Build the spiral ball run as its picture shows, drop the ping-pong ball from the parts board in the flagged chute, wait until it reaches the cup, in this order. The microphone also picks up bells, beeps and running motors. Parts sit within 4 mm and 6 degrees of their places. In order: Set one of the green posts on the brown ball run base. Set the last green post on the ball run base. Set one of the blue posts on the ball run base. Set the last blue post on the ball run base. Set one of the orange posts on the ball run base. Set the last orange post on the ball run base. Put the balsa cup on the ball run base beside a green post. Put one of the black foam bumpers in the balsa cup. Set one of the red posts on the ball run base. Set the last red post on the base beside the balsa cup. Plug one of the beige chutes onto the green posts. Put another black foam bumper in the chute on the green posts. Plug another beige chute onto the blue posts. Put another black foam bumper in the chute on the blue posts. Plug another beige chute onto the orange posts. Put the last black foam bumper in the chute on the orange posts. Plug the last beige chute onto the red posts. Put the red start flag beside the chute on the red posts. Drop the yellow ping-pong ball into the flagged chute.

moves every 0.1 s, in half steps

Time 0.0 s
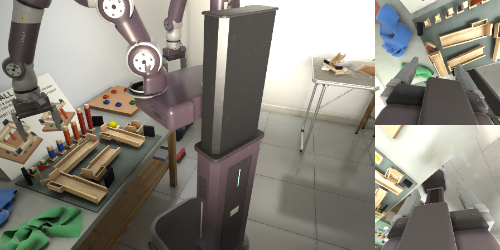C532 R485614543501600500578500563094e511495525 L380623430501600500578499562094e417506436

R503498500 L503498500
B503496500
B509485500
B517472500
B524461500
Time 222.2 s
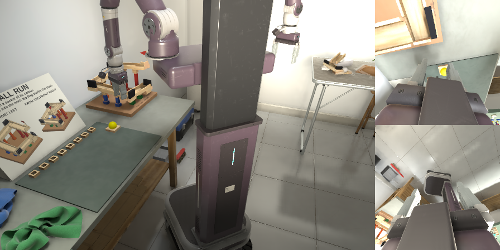C532 R616601562500600499570500428094e595479549 L416645542500600500574500433050e428517535

Re502500501 L472562406500458500500e453556442
Re503500502 L471562407500458500500e466560428
Re503500502 L475556412502462501500e475556430
Re503500502 L482548430500470503500e478548445
L488534452500480503500
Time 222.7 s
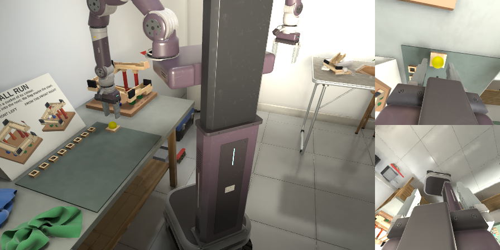C532 R616601561500600500570500428094e595479549 L410659522500600500592500461050e420532518

L495518476
L500506493500498500500
hold
hold
L500510497
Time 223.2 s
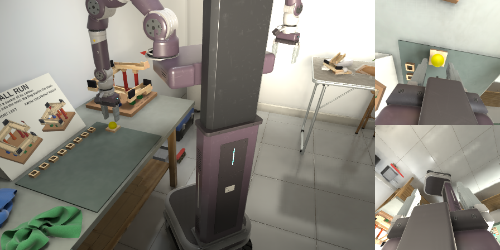C532 R616601562500600499570500428094e595479549 L410661520500600500593500463050e419534516

L501524496
L501530496
L500530497
L501530498
L500526500
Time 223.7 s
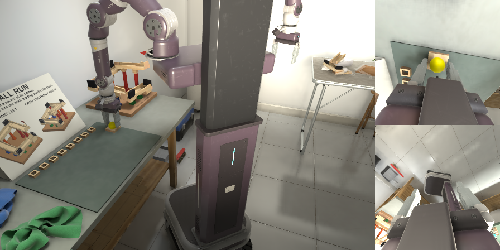C532 R616601562500600500570500428094e595479549 L410669519501600500593499463050e419541515

L500516500
hold
hold
L500498500499500502484
hold
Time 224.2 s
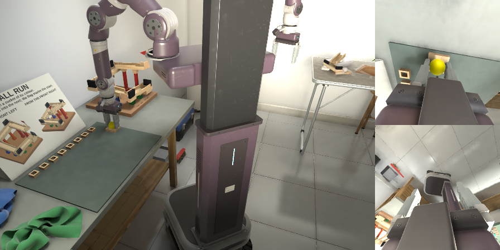C532 R616601562500600500570500428094e595479549 L410671519500600500593500463038e418543515

hold
hold
L501494498
L500474500
L501450506
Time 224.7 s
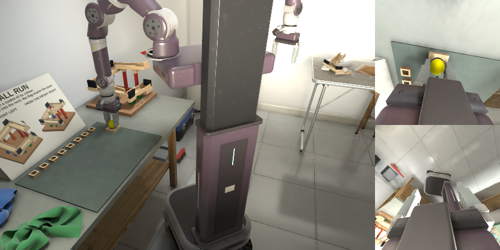C532 R616601562500600499570500428094e595479549 L410667519500600500593500463036e417541516

L509432529
L514424555
L518426577501500498500
L520434589
Re498500499 L520438591e517440579
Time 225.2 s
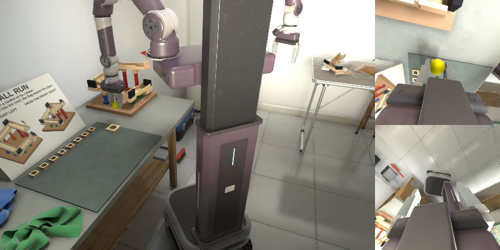C532 R616601562500600499570500428094e595479549 L414649536499600500593501463036e421523528

Re497500498 L518440587e510442581
L514454569
L508468550
L506476536
L506478532
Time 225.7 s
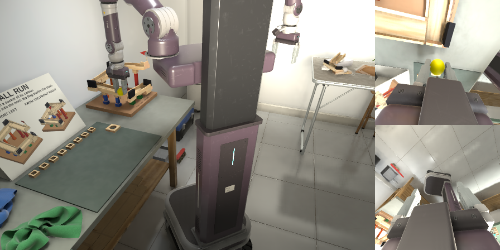C532 R616601562500600499570500428094e595479549 L417639550500600500593500463036e425513542

L505478531
L505478531
L509468549
L518454575
L523446591500502500500
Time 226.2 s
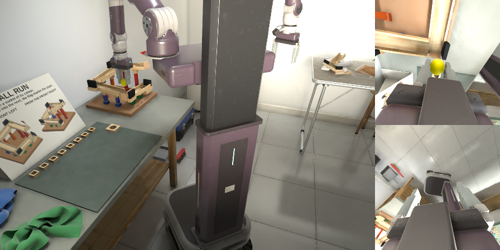C532 R616601562500600499570500428094e595479549 L420631564500600500593500463036e432507547

L522444595
L521444597
L522444595
L522444592
L521444594
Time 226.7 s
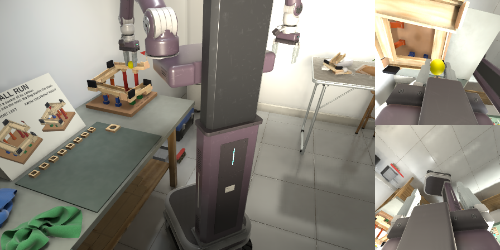C532 R616601562500600499570500428094e595479549 L426616590500600500593500463036e445502552

L521444594
L521444594
L521474584
L517514572
L509544546
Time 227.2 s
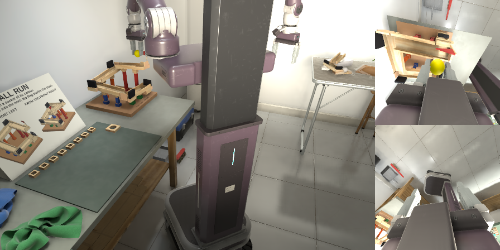C532 R616601562500600499570500428094e595479549 L432611612500600499593500462036e451508560

L501554518
L497540500
hold
L499502494
hold
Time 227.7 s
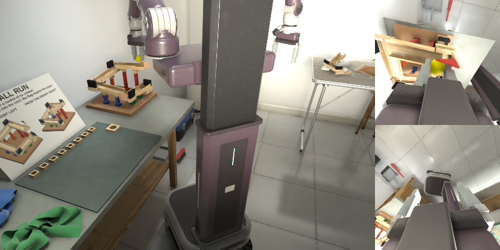C532 R616601562500600499570500428094e595479549 L432618613500600500593500462036e450515563

hold
L498504499
L498512499500502500500
L498518499
L500522497
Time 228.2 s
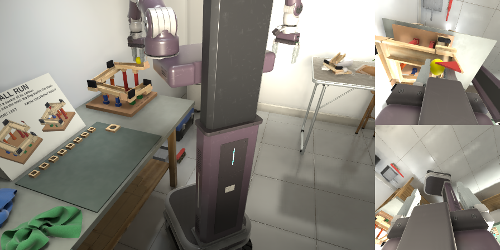C532 R616601562500600499570500428094e595479549 L432621613500600500592500462036e450517564

L500524497
L500522497
L498514499
L498506499
L500500497
